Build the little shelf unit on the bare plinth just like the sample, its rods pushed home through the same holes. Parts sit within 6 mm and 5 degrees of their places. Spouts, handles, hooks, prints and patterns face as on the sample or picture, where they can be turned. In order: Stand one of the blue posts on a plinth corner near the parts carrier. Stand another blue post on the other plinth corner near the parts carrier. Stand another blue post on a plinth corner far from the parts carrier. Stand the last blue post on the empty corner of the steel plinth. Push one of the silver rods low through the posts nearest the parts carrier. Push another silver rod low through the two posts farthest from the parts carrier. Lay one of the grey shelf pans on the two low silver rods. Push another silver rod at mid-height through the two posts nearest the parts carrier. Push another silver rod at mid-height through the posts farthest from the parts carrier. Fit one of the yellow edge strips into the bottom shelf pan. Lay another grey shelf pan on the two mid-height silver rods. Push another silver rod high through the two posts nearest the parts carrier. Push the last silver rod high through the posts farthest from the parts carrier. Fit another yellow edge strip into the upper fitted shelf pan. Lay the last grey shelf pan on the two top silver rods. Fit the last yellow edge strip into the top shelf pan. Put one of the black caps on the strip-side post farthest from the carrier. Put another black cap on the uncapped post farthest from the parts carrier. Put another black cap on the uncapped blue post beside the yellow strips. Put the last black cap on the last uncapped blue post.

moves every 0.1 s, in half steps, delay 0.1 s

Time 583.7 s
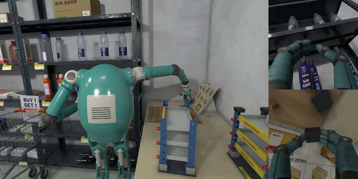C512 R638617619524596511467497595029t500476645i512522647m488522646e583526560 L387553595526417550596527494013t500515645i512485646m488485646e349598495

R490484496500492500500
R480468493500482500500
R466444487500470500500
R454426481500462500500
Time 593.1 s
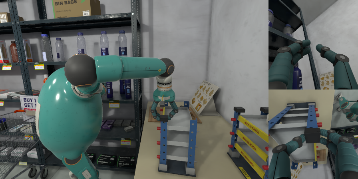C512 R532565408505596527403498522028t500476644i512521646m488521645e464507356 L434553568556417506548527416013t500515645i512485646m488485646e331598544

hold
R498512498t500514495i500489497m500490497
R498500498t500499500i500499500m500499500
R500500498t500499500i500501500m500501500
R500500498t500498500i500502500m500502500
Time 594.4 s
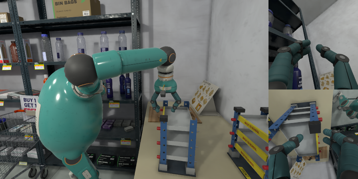C512 R535551404507596527405498531048t500467646i512532646m488532647e465506356 L435553567556417505548527417013t500515645i512485646m488485646e331598544

R541462455500530500500
R529478469498522500500
R516490486
hold
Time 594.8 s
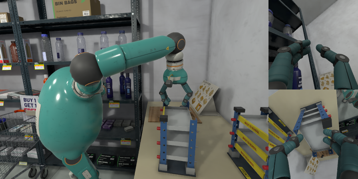C512 R544543396512596525413499549048t500467646i512532646m488532647e468505357 L435553567556417505548527417013t500515645i512485646m488485646e331598544

R500502500500500500500
hold
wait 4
R500502502
hold
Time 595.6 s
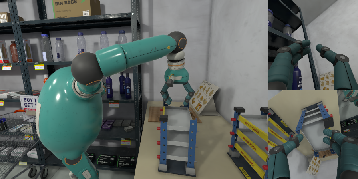C512 R544543396512596525413499549048t500467646i512532646m488532647e467505357 L435553567556417506548527416013t500515645i512485646m488485646e331598544

hold
hold
B501500502
B503499509
R502500500 B506498518
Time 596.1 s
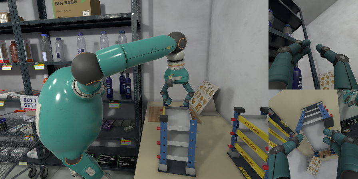C512 R544543397512596525413499549048t500467646i512532646m488532647e469505358 L434553568556417506548527417013t500515645i512485646m488485646e330598544

B508498527
B511497536
B514496545
B516496553
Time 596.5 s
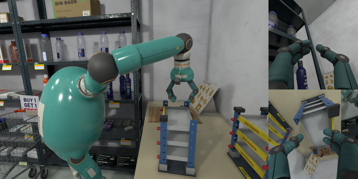C512 R555543411510596526409499540048t500467646i512532646m488532647e486505366 L430553571555417511556527421013t500515645i512485646m488485646e328598537

B518496560
B521495566
B522494571
B523494575
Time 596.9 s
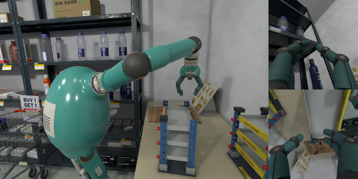C512 R572543442505596527403499523048t500467646i512532646m488532647e514505387 L420553576552417521569527433013t500515645i512485646m488485646e326598523

B524495577
B525495580
B525494582
B525494581
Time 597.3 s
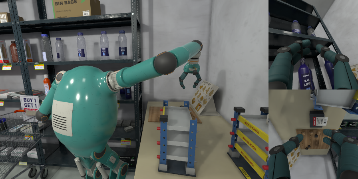C512 R586543486498596527400498499048t500467646i512532646m488532647e543505419 L406553580546417533583527451013t500515645i512485646m488485646e328598506

B525494580
B524495578
B523495573
B522495569
